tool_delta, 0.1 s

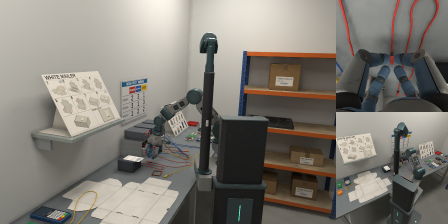R -89 677 1822, -19 98 7, -90 -14 -41, 18, tips 0 -19 157, 18 0 157, 0 19 158, -19 0 158. Base. Camera 731, 1 20 98, 100 -3 0

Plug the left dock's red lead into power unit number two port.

R507493521508508500501t500499500i500500500m500501500r499500500 B500500500
